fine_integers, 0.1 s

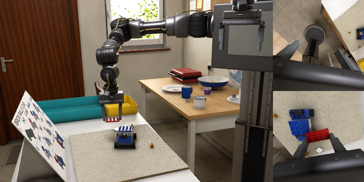R 382 -544 132, 1 0 -100, 67 -74 1, 63. L 315 -15 465, 0 0 -100, 0 -100 0, 110. Base. Camera 1257 219 560, -79 -56 -25, -57 82 -3
38153,-54449,13162,29290,11240,60,6280,31547,-1497,46504,-31409,-18,-8,11000,0,0,0

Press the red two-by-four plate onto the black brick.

40249,-48506,12837,29963,9588,76,5302,31620,-1522,46465,-31414,-14,1,11000,-6,-1,3
